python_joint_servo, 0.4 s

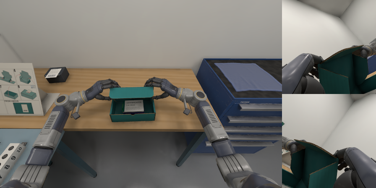R joints 37 40 -48 70 123 -64 -86, 569 -53 152, 28 82 -49, 14 47 87, 73, tips 15 3 124, 21 91 125, 4 91 126, -12 91 122, -27 89 109. L joints 51 42 -55 70 129 -68 -87, 562 136 151, 34 -80 -49, -18 46 -87, 63, tips 15 -10 125, 21 -91 125, 4 -87 125, -12 -84 122, -27 -84 110. Torso joints 577. Base. Camera 116 0 581, 71 0 -70, -1 -100 0
right.servo_j([0.647, 0.698, -0.840, 1.218, 2.153, -1.111, -1.501])
right.gripper.move(0.073)
right.move_thumb(0.015, 0.003, 0.124)
right.move_index(0.021, 0.091, 0.125)
right.move_middle(0.004, 0.091, 0.126)
right.move_ring(-0.012, 0.091, 0.122)
right.move_little(-0.027, 0.089, 0.109)
left.servo_j([0.895, 0.732, -0.962, 1.229, 2.250, -1.179, -1.521])
left.gripper.move(0.063)
left.move_thumb(0.015, -0.010, 0.125)
left.move_index(0.021, -0.091, 0.125)
left.move_middle(0.004, -0.087, 0.125)
left.move_ring(-0.012, -0.084, 0.122)
left.move_little(-0.027, -0.084, 0.110)
torso.move(0.577)
base.move(0.000, 0.000, 0.000)

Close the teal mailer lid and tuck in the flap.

right.servo_j([0.646, 0.625, -0.803, 1.219, 2.159, -1.171, -1.705])
right.gripper.move(0.072)
right.move_thumb(0.015, 0.003, 0.125)
right.move_index(0.021, 0.090, 0.125)
right.move_little(-0.028, 0.092, 0.108)
left.servo_j([0.902, 0.656, -0.928, 1.231, 2.242, -1.239, -1.714])
left.gripper.move(0.064)
left.move_thumb(0.014, -0.009, 0.125)
left.move_index(0.022, -0.089, 0.125)
left.move_little(-0.027, -0.086, 0.109)
